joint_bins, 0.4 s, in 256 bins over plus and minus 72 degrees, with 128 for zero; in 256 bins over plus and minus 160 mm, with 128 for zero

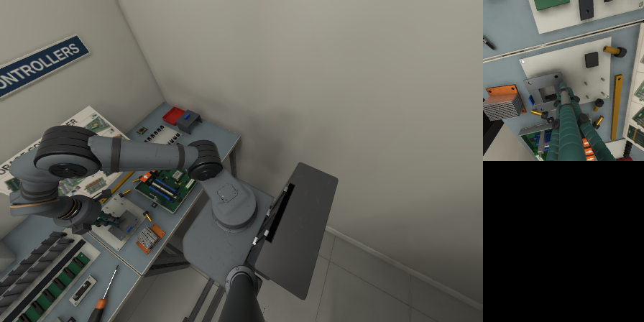R joints 22 -69 50 83 -15 55 -87, 502 261 41, 0 -1 -100, 87 50 0, 5. Torso joints 790. Base. Camera -27 110 751, 25 -44 -86, -87 -49 0

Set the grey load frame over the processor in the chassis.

134 127 109 138 125 139 119 0 128 128 128 128
